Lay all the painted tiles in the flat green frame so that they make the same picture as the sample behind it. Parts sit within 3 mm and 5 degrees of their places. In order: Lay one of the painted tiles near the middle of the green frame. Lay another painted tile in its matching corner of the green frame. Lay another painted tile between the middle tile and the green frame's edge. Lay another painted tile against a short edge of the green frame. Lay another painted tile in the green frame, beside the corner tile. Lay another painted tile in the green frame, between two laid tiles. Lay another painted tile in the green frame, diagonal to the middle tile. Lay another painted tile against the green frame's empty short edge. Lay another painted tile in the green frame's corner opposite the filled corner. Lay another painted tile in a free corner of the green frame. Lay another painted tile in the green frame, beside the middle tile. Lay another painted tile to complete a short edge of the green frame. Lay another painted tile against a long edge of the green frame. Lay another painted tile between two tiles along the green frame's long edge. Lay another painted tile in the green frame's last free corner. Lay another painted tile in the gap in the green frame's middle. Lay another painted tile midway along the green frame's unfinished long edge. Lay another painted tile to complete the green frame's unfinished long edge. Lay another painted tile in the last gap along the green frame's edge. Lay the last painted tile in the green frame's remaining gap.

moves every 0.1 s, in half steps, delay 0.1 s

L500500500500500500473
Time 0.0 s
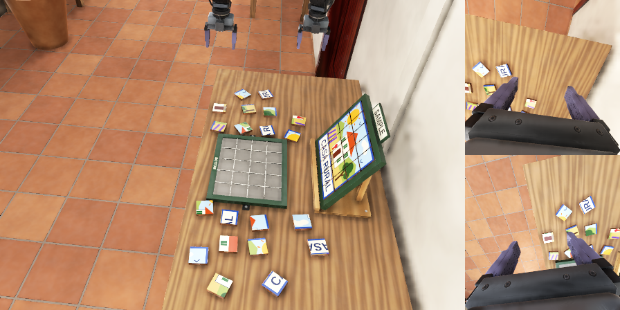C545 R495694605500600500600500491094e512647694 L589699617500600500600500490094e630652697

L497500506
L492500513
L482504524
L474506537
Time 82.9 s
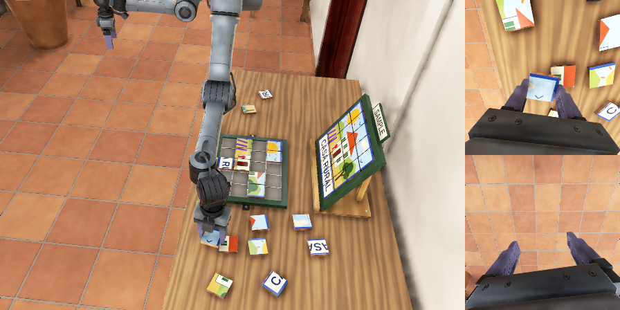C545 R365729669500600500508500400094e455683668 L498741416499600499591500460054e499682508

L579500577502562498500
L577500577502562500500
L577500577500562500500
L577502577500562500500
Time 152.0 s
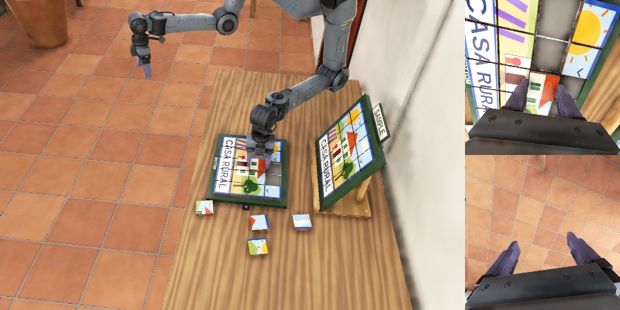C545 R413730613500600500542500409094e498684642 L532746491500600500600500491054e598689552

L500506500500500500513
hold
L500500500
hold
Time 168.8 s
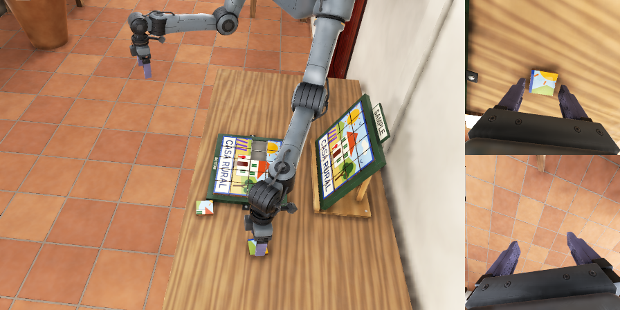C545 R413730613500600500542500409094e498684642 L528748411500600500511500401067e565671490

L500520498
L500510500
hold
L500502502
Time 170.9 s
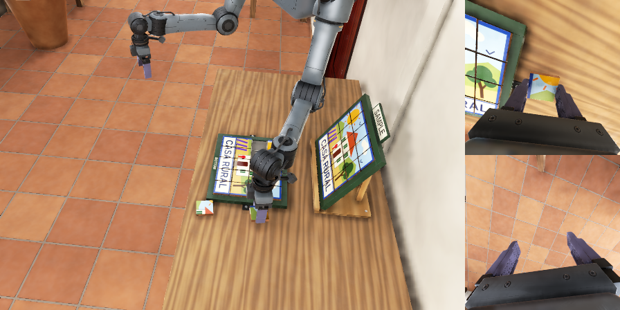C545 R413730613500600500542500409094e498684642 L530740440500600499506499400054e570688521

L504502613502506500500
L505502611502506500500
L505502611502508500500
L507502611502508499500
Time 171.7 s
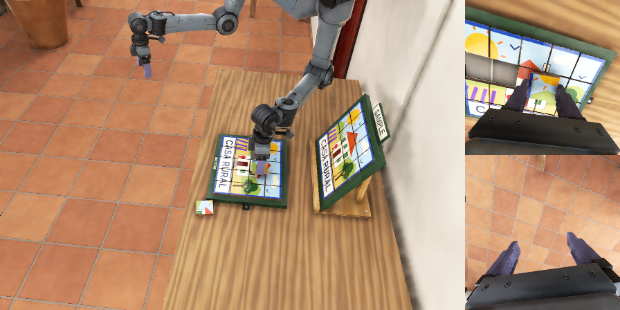C545 R413730613500600500542500409094e498684642 L533740490500600500497500400054e589689559

L505502609502506500500e584478542
L508504607502506500500e582476527
L505508592500506500500e571478512
L502510573e557484496
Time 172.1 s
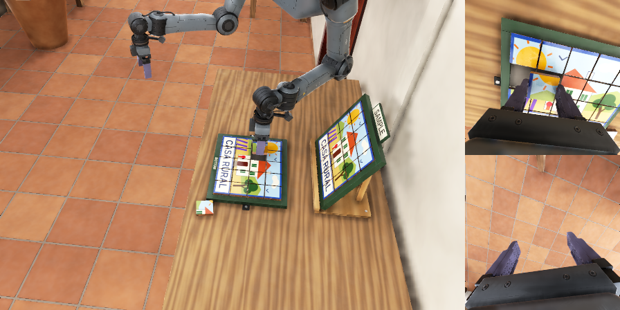C545 R413730613500600500542500409094e498684642 L534741513500600499492499400054e607684564

L501512546502502500500e534490494
L502512523502502500500
L499508510
L500504502
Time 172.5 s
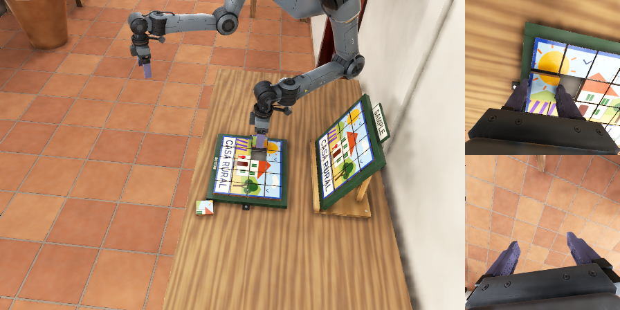C545 R413730613500600500542500409094e498684642 L535743520500600500491500400054e613683563

hold
hold
hold
L499508498
L499516498
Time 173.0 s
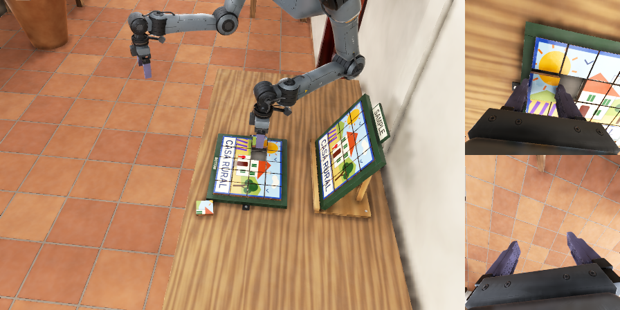C545 R413730613500600500542500409094e498684642 L534744520500600500491500400054e613683562

L500518498
L500516500
L500510500
L500506500500502500513
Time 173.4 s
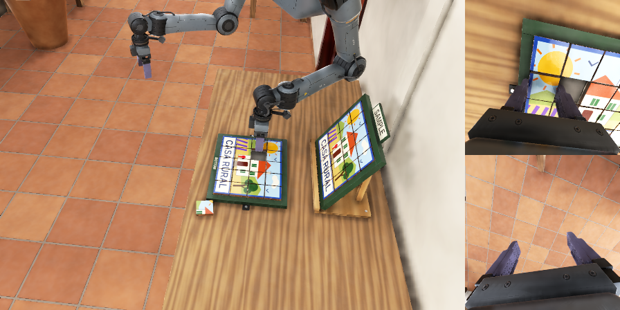C545 R413730613500600500542500409094e498684642 L534747520500600500491500400054e613683561

hold
L500504498500500500500
hold
L500502500
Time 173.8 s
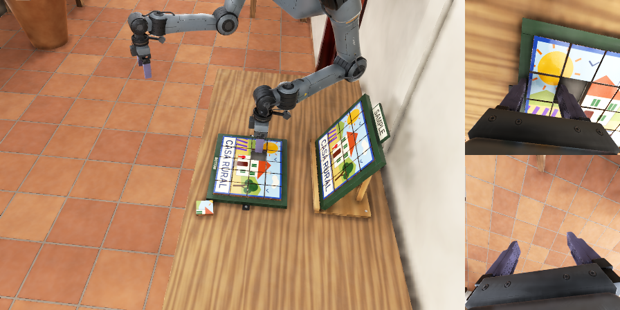C545 R413730613500600500542500409094e498684642 L534748520500600500490500400067e614683560

hold
L500498500
L500486500
L499472498
L490472491500492500500
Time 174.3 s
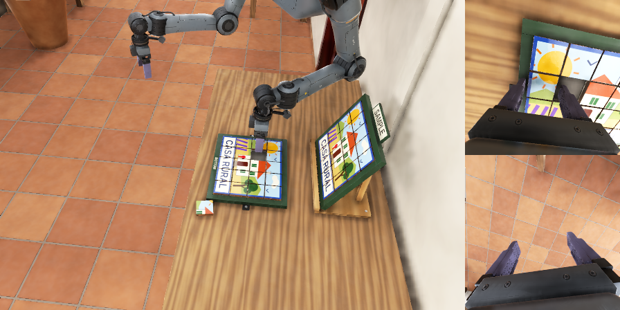C545 R413730613500600500542500409094e498684642 L534746520500600500490500400067e613683561

L476478479500482500500
L459484458500466500500
L441488441500452500500
L428492428500442500500
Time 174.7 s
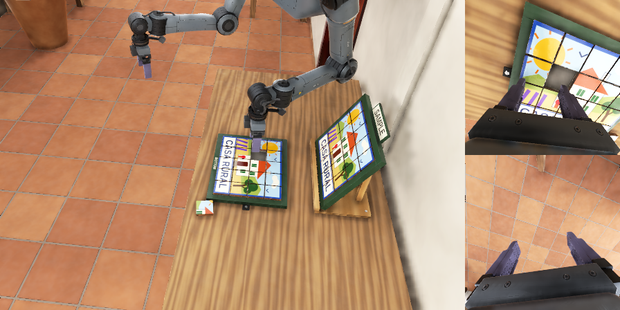C545 R413730613500600500542500409094e498684642 L526741511500600500515500401067e602687559

L424494417500436500500
L440496404500434500500
L455498395498434500500
L457500394498434500500
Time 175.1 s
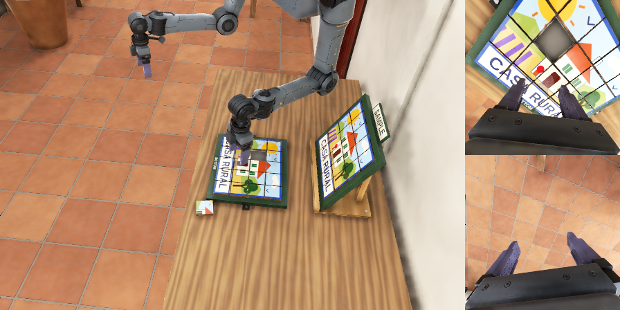C545 R413730613500600500542500409094e498684642 L513740493500600500556500417067e588691548

L449500394500432500500
L441498398500434502500
L439498402498434501500
L440500404498434500500
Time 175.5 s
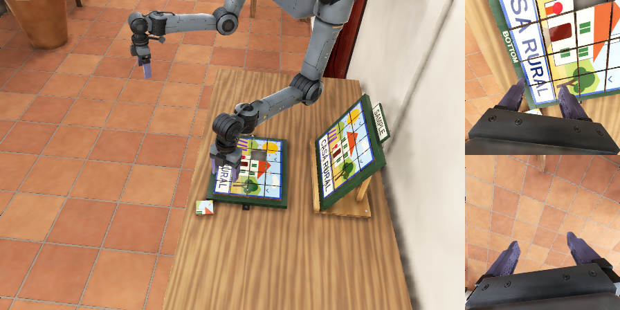C545 R413730613500600500542500409094e498684642 L501740470500600500590501457067e571690532

L440500406498436500500
L447500418498444500500
L458502438498456500500
L473504460500472502500
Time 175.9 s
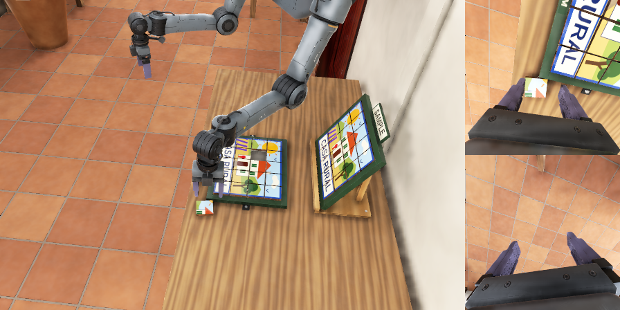C545 R413730612500600500542500409094e498684642 L488741449501600500600499506067e551680513

L485504480500486502500
L496504493
L499502498498500500500
L500502500
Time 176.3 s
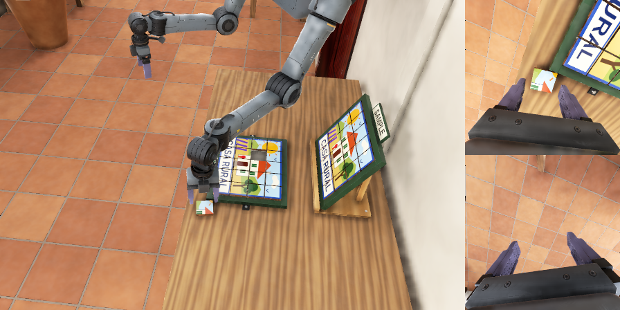C545 R413730613500600500542500409094e498684642 L486741446500600500599500512067e548677511

hold
hold
hold
L502518499500504500500
L503536497500508500500
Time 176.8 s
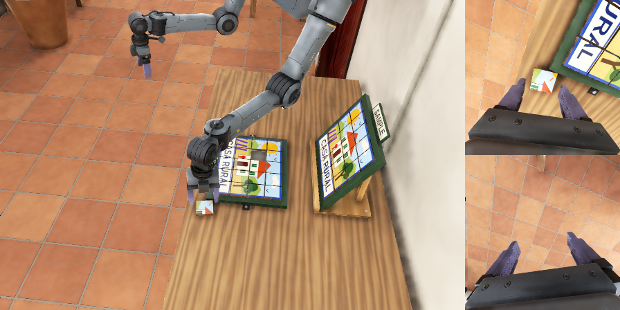C545 R413730613500600500542500409094e498684642 L486742446500600500599500512067e548678511

L503540497500506500500
L502532499500504500500
L500520500
L500510500500500500460
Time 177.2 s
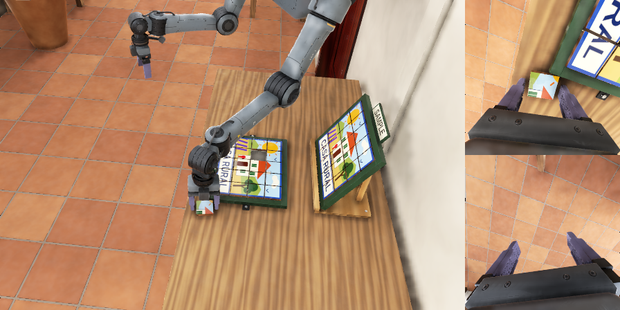C545 R413730613500600500542500409094e498684642 L486750446500600500600500507067e547677510

L500504500500500502460
L500502500500500502460
hold
L500500500500500500460
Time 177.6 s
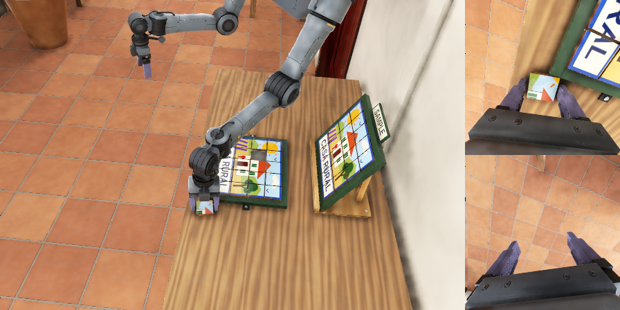C545 R413730613500600500542500409094e498684642 L486751446500600500600500507055e547677510

L500498500500500498490
L500496500500500498490
L500486498500500500490
L502474500
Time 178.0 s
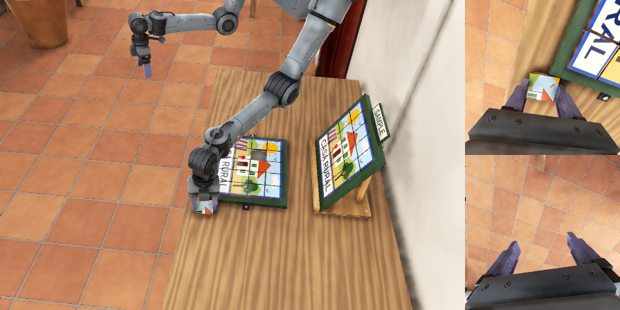C545 R413730613500600500542500409094e498684642 L486750446500600500600500507054e546677510

L508468510
L518466525500502500500
L536472546500504500500
L551482565500506500500
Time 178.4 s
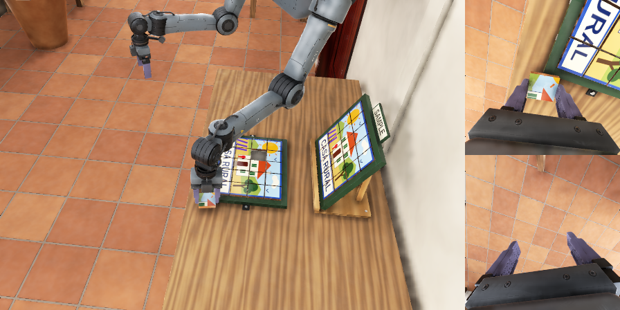C545 R413730612500600500542500409094e498684642 L491742451500600499600500506054e554682516

L564490580500506498500
L570494590500506498500
L571498593502508500500
L571502593502508500500
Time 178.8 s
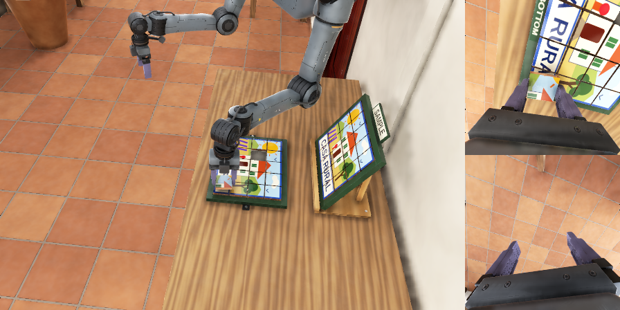C545 R413730613500600500542500409094e498684642 L505740470499600499600501501054e573690530

L571502595500508498500
L569502594500508498500
L569502592502508500500
L570504590502506500500
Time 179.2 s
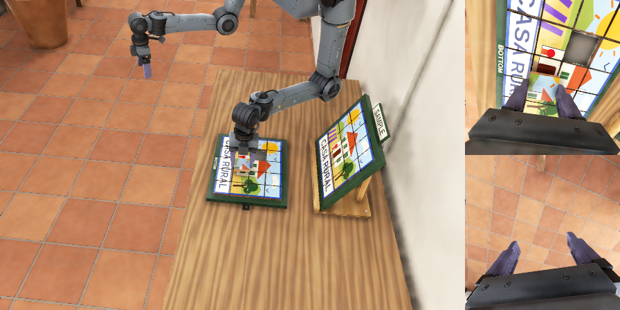C545 R413730613500600500542500409094e498684642 L521740491499600499600501494054e594690544

L561508576500506498500
L550510556
L533510533500502500500
L518508519502502500500
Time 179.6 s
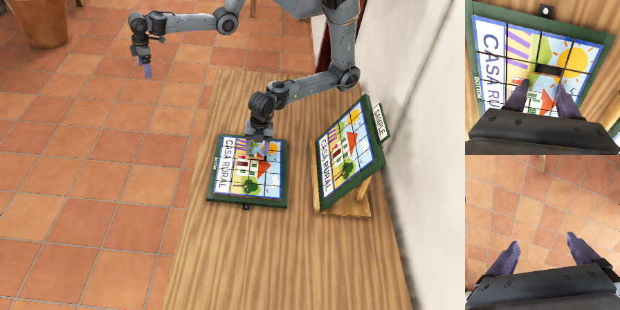C545 R413730613500600500542500409094e498684642 L532742504500600499600500491054e608687552

L506506508
L501504502
hold
hold
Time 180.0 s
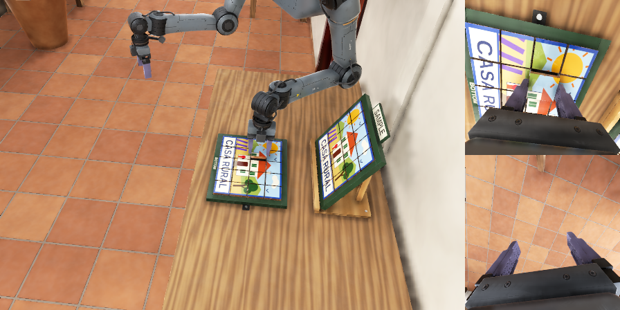C545 R413730613500600500542500409094e498684642 L533743506500600500600500491054e609686554

hold
L499506498
L499510498
L500512500
L500510500
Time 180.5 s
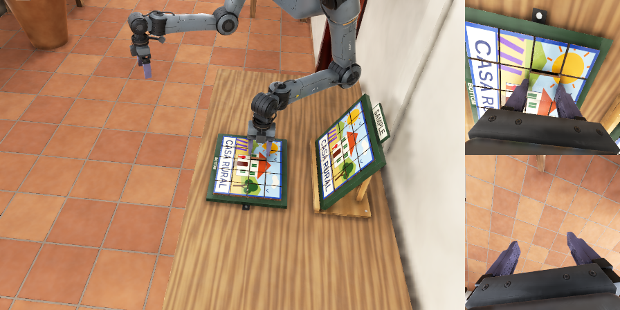C545 R413730613500600500542500409094e498684642 L533745505500600500600500491054e608686554

L500506500
L500504500500500500513
hold
L500502500
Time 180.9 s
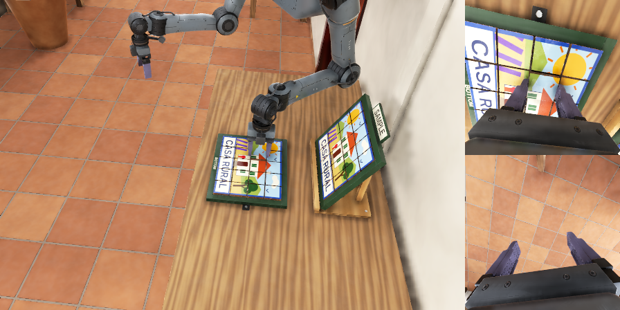C545 R413730613500600500542500409094e498684642 L533746505500600500600500491054e608686555

hold
L500498500
L500486500
L500474502500502500527
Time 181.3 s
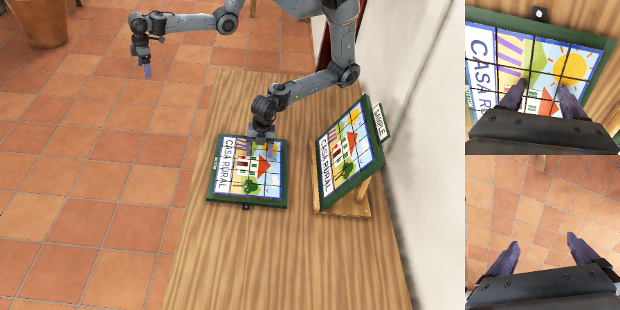C545 R413730613500600500542500409094e498684642 L533746505500600500600500491067e608686555

L494476509500506500500
L487482517500514500500
L477484531500524500500
L472482538500530500500
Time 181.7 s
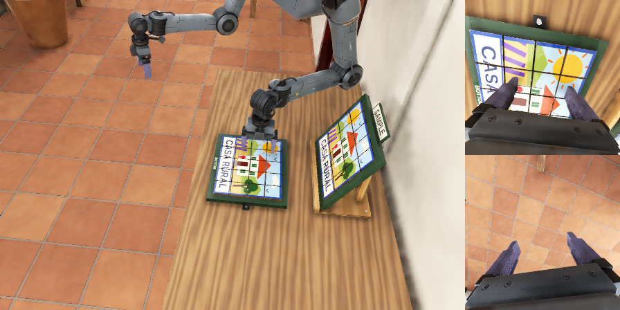C545 R413730613500600500542500409094e498684642 L532741507500600500599500485094e609686552

L478484529500524500500
L487490517500514500500e499500498
L494496509
hold
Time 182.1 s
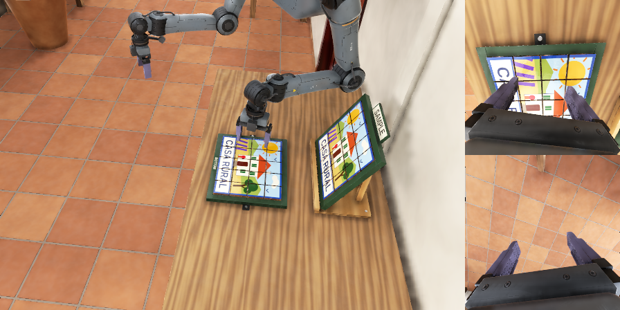C545 R413730612500600500542500409094e498684642 L527738514500600500595500468094e610686548

hold
hold
R500498500 L500496500
R500490500e500490500 L500488500e500490500
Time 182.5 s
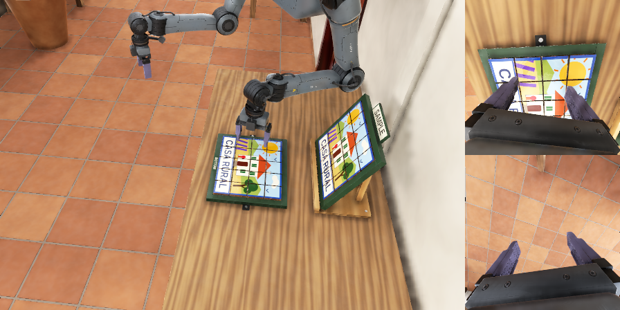C545 R413730613500600500542500409094e498684642 L527738514500600500595500468094e610686549

R500478500e500478500 L500478500e500478500
R500466500e500466500 L500470500e500466500
R500458500e500460500 L500460500e500460500
R500450500e498458500 L500450500e500458498
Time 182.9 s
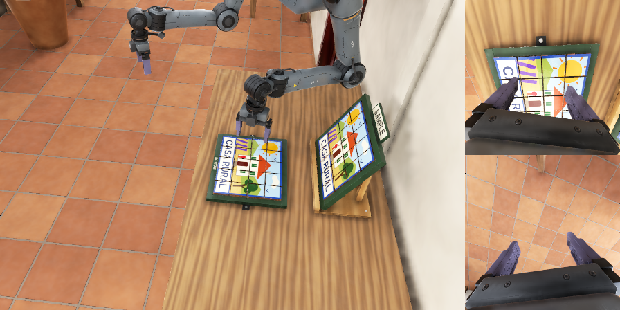C545 R413722613500600500542500409094e498677642 L527731514500600500595500468094e610680548

R500452500e498458500 L500452500e500460498
R500456500e498460500 L500456500e500460498
R500460500e500460500 L500458500e500460500
R500460500e500460500 L500458500e500460500
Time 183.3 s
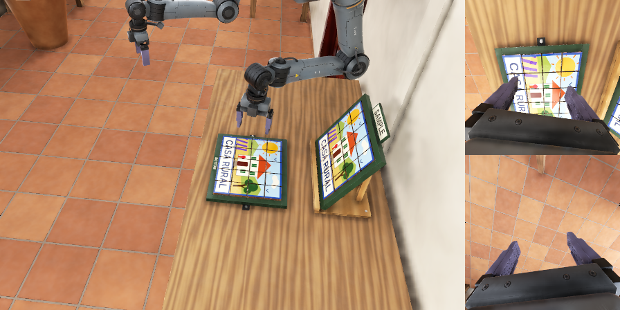C545 R413712613500600500542500409094e498668642 L527720514500600500595500468094e610670548

R500462500e500460500 L500462500e500460500
R500462500e500460500 L500462500e500460500
R500460500e500460500 L500460500e500460500
R500462500e500460500 L500462500e500460502
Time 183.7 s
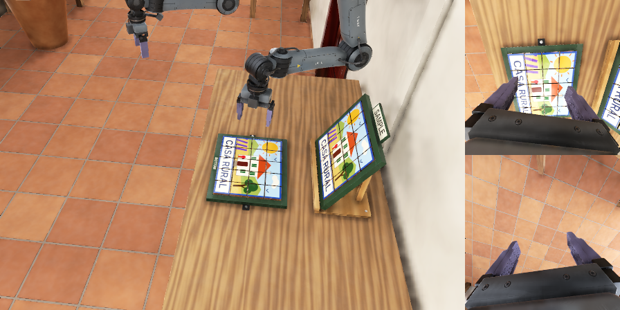C545 R413704613500600500542500409094e498661642 L527712514500600500595500468094e610664548

R500460500e500460500 L500460500e500460500
R500460500e500460500 L500460500e500460500
R500462500e500460500 L500462500e500460500
R500462500e500460500 L500462500e500460500
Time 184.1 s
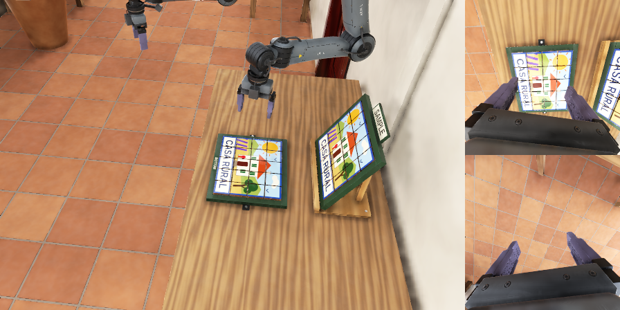C545 R413694613500600500542500409094e498650642 L527702514500600500595500468094e610652548

R500460500e500460500 L500460500e500460500
R500460500e500460500 L500460500e500460500
R500464500e500460500 L500464500e500460502
R500472500e500460500 L500472500e499460504
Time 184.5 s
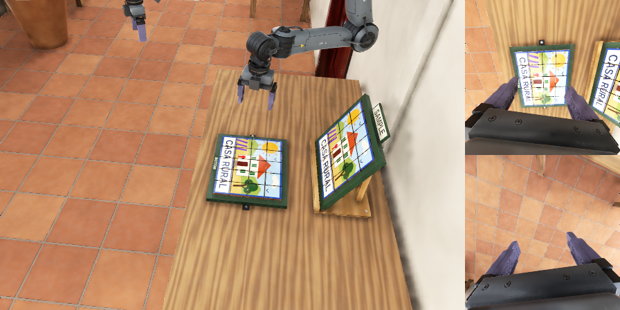C545 R413685613500600500542500409094e498641642 L527694514500600500595500468094e610643548

R500482500e500472500 L500482500e499470504
R500492500 L500492500
hold
hold
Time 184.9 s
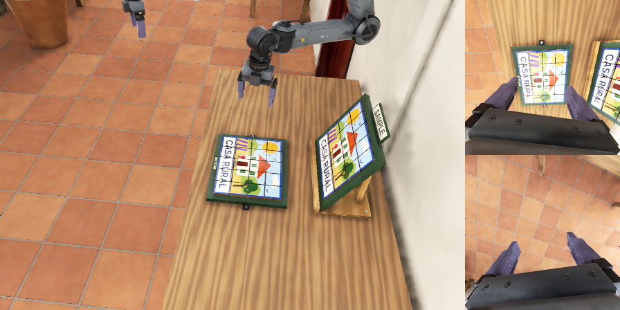C545 R413683613500600500542500409094e498637642 L527691514500600500595500468094e610640549

hold
hold
hold
hold
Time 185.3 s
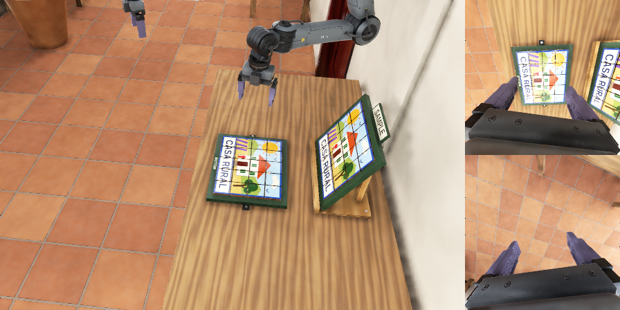C545 R413683613500600500542500409094e498637642 L527691514500600500595500468094e610640549

hold
hold
hold
hold
